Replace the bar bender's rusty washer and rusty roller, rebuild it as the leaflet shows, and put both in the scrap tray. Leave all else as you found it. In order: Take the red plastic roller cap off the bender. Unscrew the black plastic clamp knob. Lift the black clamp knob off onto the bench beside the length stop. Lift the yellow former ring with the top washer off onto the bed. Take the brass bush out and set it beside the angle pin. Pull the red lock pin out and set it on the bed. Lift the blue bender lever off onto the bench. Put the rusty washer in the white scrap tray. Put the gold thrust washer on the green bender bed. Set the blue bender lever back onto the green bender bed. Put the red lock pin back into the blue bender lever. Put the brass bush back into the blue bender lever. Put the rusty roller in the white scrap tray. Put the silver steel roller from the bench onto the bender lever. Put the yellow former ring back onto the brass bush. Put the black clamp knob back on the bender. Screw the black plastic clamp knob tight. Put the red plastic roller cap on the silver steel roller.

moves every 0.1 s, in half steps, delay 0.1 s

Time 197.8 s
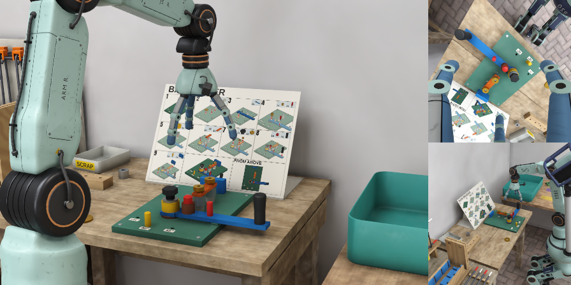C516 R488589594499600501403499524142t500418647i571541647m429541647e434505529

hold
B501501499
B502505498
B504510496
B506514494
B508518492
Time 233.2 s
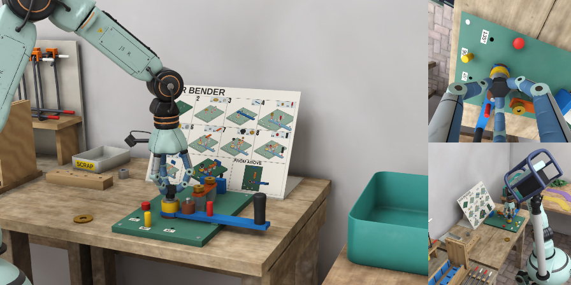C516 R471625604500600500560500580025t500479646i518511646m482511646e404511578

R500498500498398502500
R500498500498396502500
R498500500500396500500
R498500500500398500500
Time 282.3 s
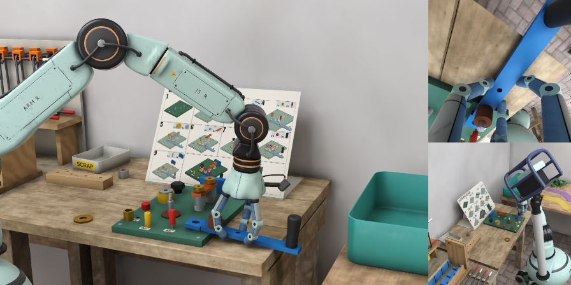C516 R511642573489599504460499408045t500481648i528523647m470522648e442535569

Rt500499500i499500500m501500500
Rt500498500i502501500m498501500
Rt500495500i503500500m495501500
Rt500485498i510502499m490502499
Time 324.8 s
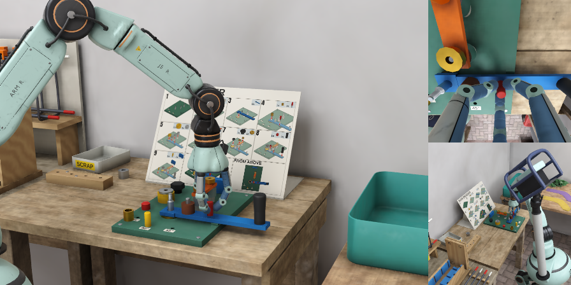C516 R494634594500600500558500418013t500488646i513508647m486509646e424522578

Rt500484500i513507500m486507500
Rt500488500i509505500m491505500
Rt500494500m496502500
hold
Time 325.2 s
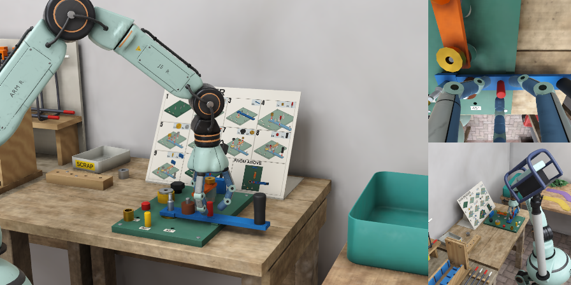C516 R494634594500600500558500418039t500473646i524513646m475514646e424522578

hold
R500498500
R500492500
R500484500
R500474500
R488464500500496500500
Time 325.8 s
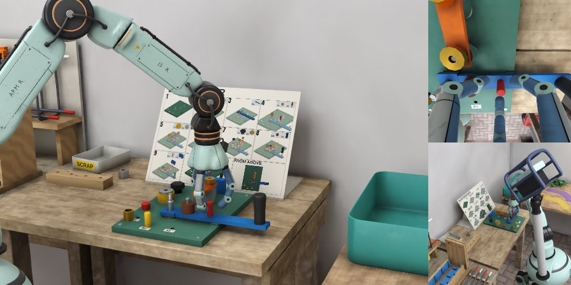C516 R494632594500600500558500418039t500473646i524514646m476514646e423521578

R468456502500492500500
R440460504500486500500
R416474506500480502500
R404488508500476502500
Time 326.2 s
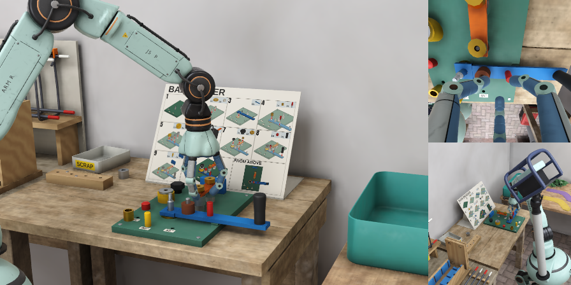C516 R487624595501600500562499422039t500473646i524514646m476514646e414515577

R400496508500474502500
R400504508500476502500
R400508508500476502500
R406516508500476502500
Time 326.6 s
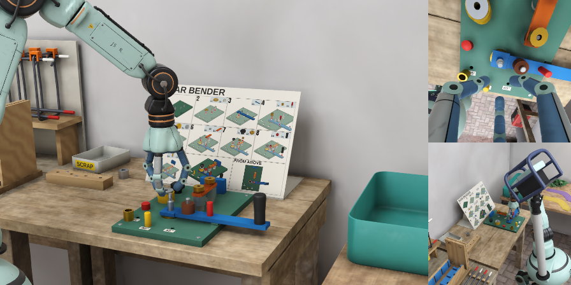C516 R466623596501600500576500435039t500473646i524514646m476514646e398508574

R414526506500476500500
R436532504500482500500
R464534504500488502500
R486528502
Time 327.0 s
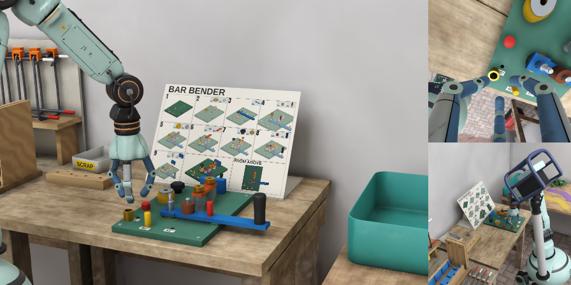C516 R449627598501600500585499447039t500473646i524514646m476514646e389505572

R498514500
hold
hold
R500520504
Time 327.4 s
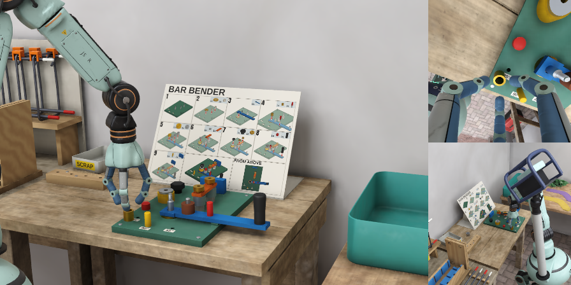C516 R446631598500600500587500450039t500473646i524514646m476514646e390505573

R500538506
R502536504
R500526502
hold
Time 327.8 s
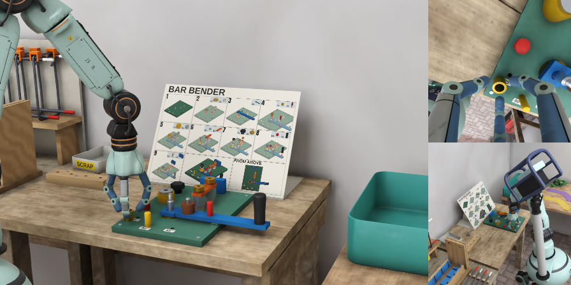C516 R446637599500600500587500450039t500473646i524514646m476514646e395507576

R500504500
hold
hold
Rt500504500i496498500m503498500
hold
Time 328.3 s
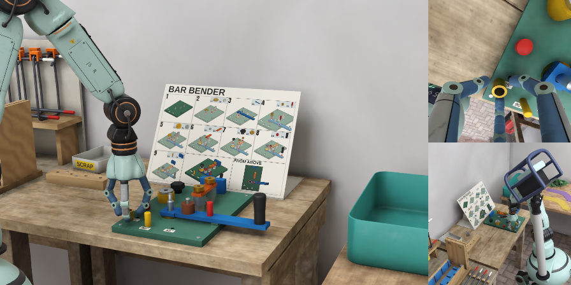C516 R446639599500600500587500450039t500473646i524514646m476514646e396508576

Rt500504500m503498500
Rt500504500i496498500m504498500
Rt500504500i496498500m503498500
Rt500504500i496498500m503498500
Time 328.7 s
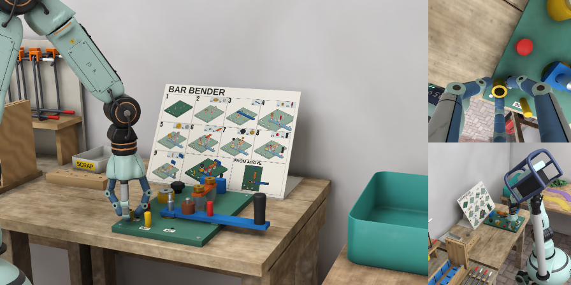C516 R446639599500600500587500450030t500477646i520512646m479512646e396508576

Rt500504500i496498500m504498500
Rt500504500i496498500
Rt500505500i496497500m504498500
Rt500501500i499499500m500499500
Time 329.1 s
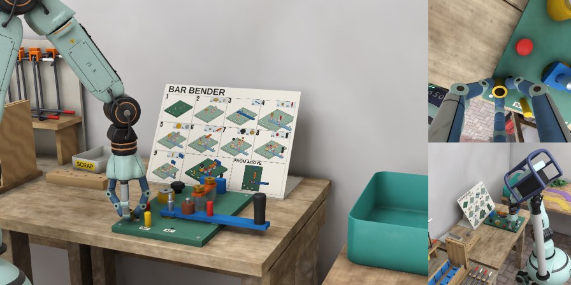C516 R446639599500600500587500450022t500482647i516510647m483510647e396508576

Rt500506497i491494495m508495496
Rt500512493i483490489m516490490
R500500500t500517491i479487486m522488487
R500490500
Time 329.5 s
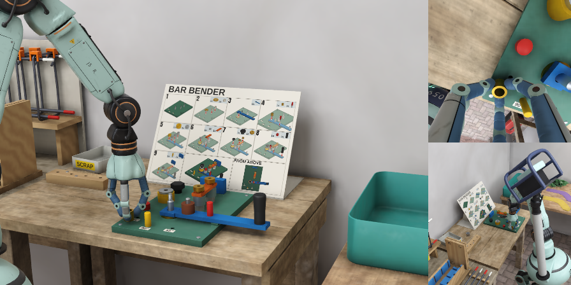C516 R446639599500600500587500450019t500483646i514509646m484509646e396508576

R502476500500498500500m520489488
R514458504500492500500
R530444506500486500500
R556440512500476500500
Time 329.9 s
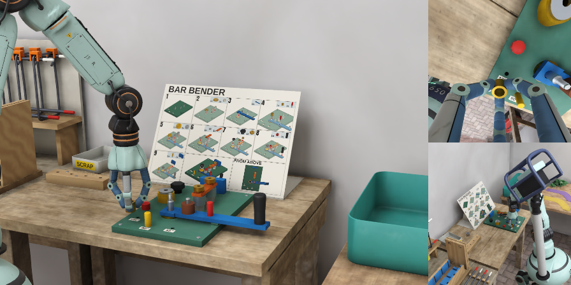C516 R448632599500600500589500454018t500483646i514508646m485509646e393506575

R580440516500466500500
R588450520498464500500
R584466518498466500500
R558494512500476500500
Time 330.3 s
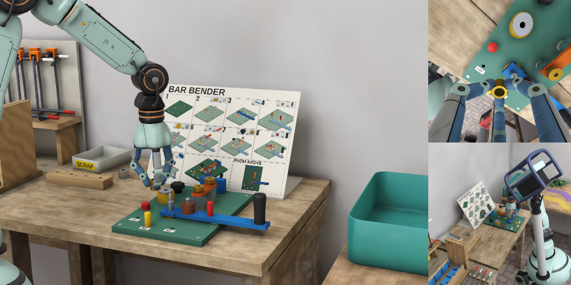C516 R464620603500600500597500476018t500483646i514508646m485509646e396507575

R530516506500488500500
R510516504
R502506502
hold
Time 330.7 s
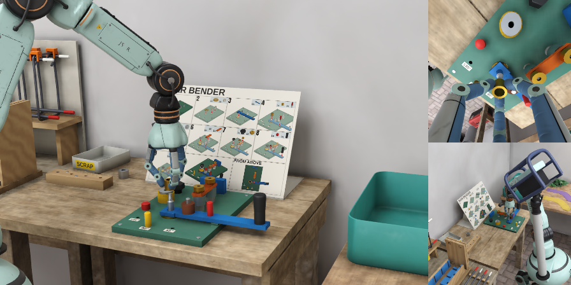C516 R471622604500600500599500485018t500483646i514508646m485509646e403510578

hold
R500512502
R498524504
R498528504
R500528502
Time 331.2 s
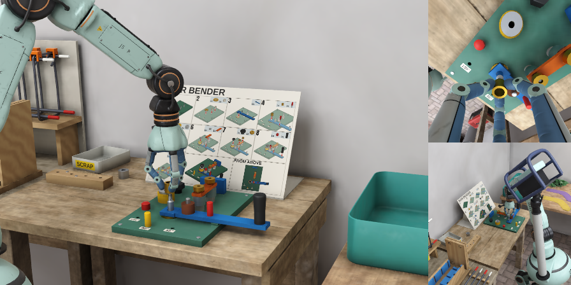C516 R470625605500600500599500485018t500483646i514508646m485509646e404511578

R500524500
R500520500
R500522500
R500522500
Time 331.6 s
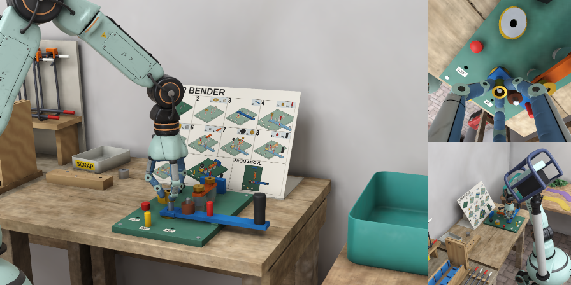C516 R470630605500600499599500485018t500483646i514508646m485509645e407513580

R500522502
R500518502
R498510502
hold
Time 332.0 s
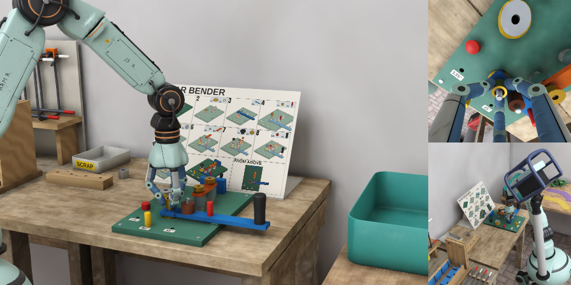C516 R471635605500600499599500485018t500483646i514509646m485509645e409514581

hold
Rt500512494i485491492m515492492
Rt500504498i495497498m505497498
Rt500499500i501500500m499500500
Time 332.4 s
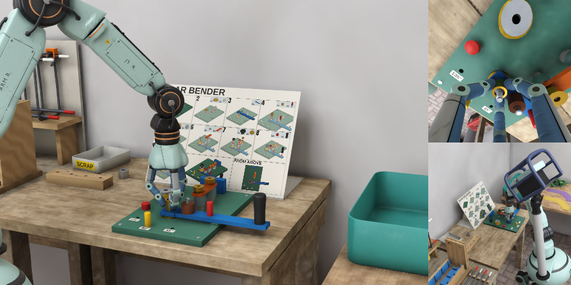C516 R470635605500600500599500485018t500483646i514509646m484509646e409514581

Rt500497500i503501500m498501500
Rt500495500i504502500m497502500
Rt500488500i511505500m491505500
R500500500t500490500i509505500m490506499
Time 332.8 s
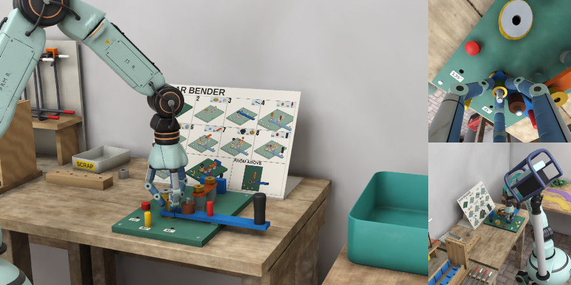C516 R470635605500600500599500485024t500480646i517510646m481511646e409514581

Ri507503500m494504500
Rm498501500
Rm501500501
Rt500500501
R500494500
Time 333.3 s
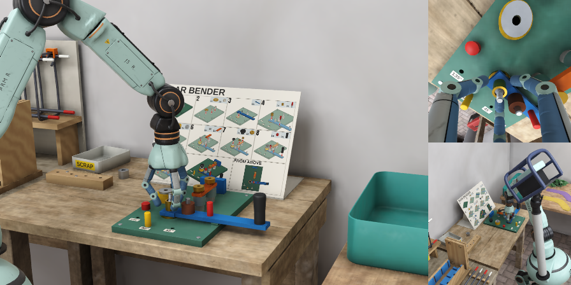C516 R470635605500600500599500485043t500471646i525514646m474515646e409514581

R500488500
R500478500
R502468498500504500500
R512460494500530500500
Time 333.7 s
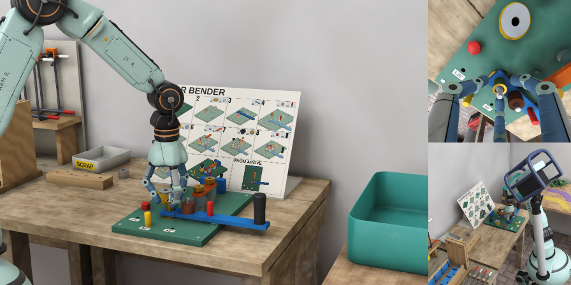C516 R470632605500600500599500485043t500471647i525515646m474515647e408513580

R524458488500560500500
R534464482500584500500
R540474480500594498500
R538494480500582498500
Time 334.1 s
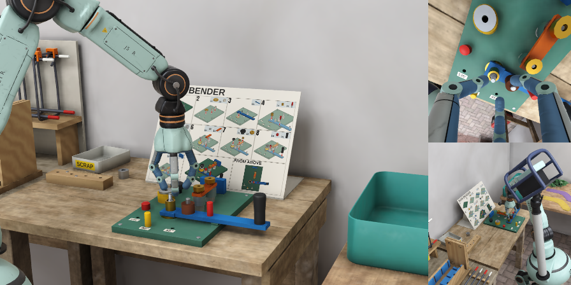C516 R475624602500600500585500447043t500471647i525514646m474515647e407512578

R530518484500560500500
R518544492500532500500
R506560498
R500552500
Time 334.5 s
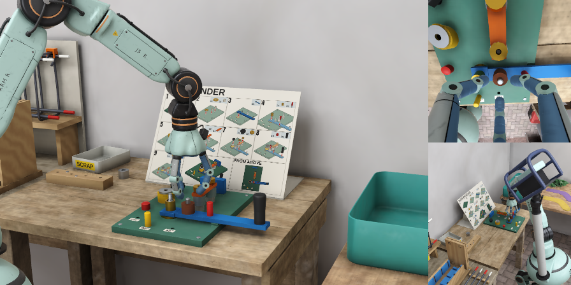C516 R482627599500600500552500415043t500471647i525514646m474515647e413515578

R500532500
R498516500
hold
hold
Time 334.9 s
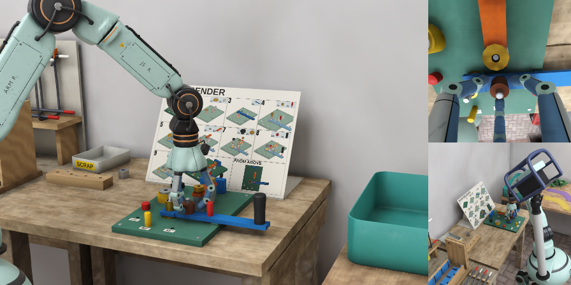C516 R481635599500600500552500415043t500471647i525514646m474515647e416517580

hold
Rt500506500i496498501m504497500
hold
Rt500506500i496498500m505497500
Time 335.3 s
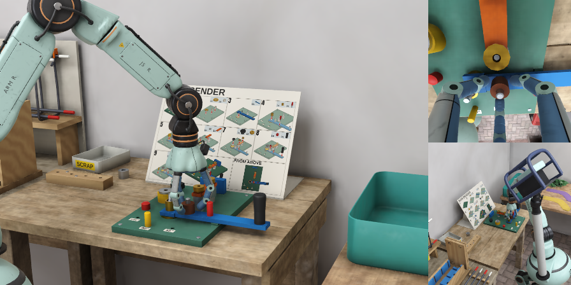C516 R481635599500600500552500415039t500473647i524514647m476514647e416517580

Rt500506500i495497500m505497500
Rt500506500i495497500m505497500
Rt500501500i495497500m505497500
Rt500503499i498499499m502499499
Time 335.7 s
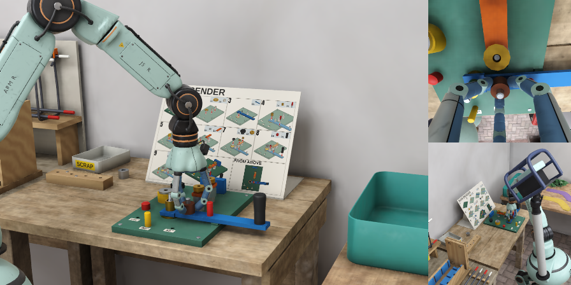C516 R481635599500600500552500415029t500479648i520512648m480511647e416517580

Rt500509496i490494495m510495495
Rt500516493i482490490m517490490
Rt500520490i477487486m522487487
R502498500
R502488500t500518491i478488487
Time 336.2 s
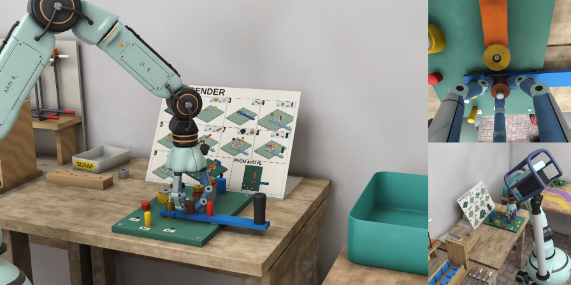C516 R481635599500600500552500415025t500480647i519511646m482511646e416517580

R500472500
R500450498i479488488
R498436502
R486438520500498500500
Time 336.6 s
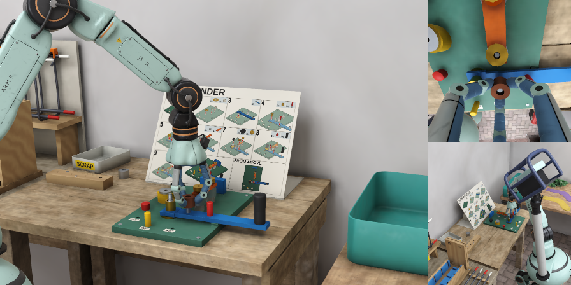C516 R482629599500600500552500415025t500480646i519511646m482511646e413515579

R470450544500496500500
R454470568500492500500
R444488584500488500500
R438500590500482500500
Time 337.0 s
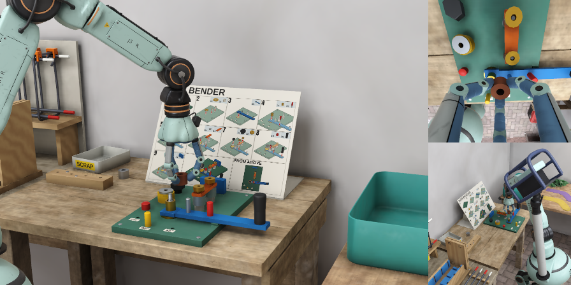C516 R476619608500600500555500417025t500480646i519511646m482511646e406512579

R438506590500478502500
R438510588502476502500
R440510590502476500500
R440510588502476500500
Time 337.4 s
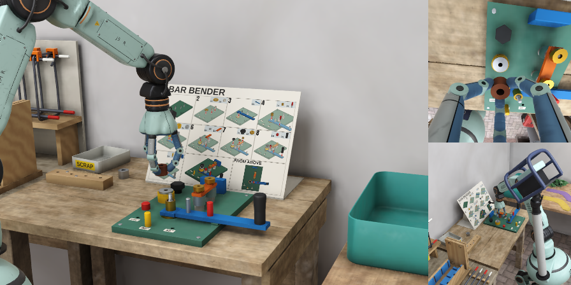C516 R462620628500600499567499426025t500480646i519511646m482511646e401512584

R440510590500476502500
R440510588500476502500
R438510590502476500500
R440508588502476500500i478488488m520486488
